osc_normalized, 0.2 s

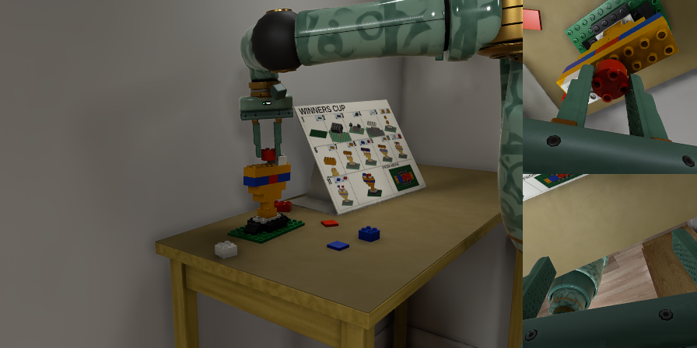R 539 -364 1189, 0 0 -100, 0 -100 0, 110. L 568 264 980, 0 -4 -100, 51 86 -3, 31. Base. Camera -269 876 1134, 80 -57 -19, -58 -81 -2

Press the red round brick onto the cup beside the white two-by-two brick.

[0.000, 0.000, 0.000, 0.000, 0.000, 0.000, -1.00, -0.001, -0.025, 0.111, -0.010, -0.013, 0.000, 0.62, 0.000, 0.000, 0.000]
